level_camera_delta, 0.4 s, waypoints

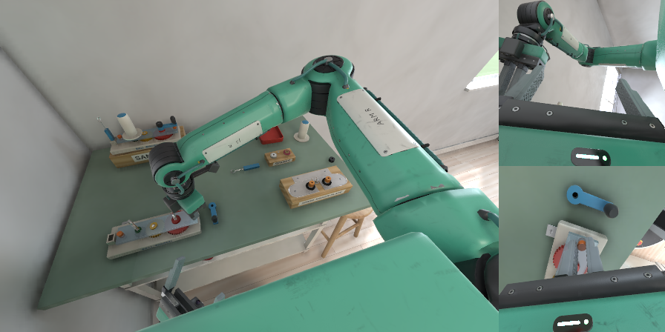R -163 492 261, -1 100 1, 74 1 -68, 13. L -107 450 84, 36 -70 61, 80 -11 -59, 110. Base. Head -17 48. Camera 546, 0 74 67, 100 0 0

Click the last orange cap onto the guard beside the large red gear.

R500499500500500500515 L499500501 B500500500 E501500
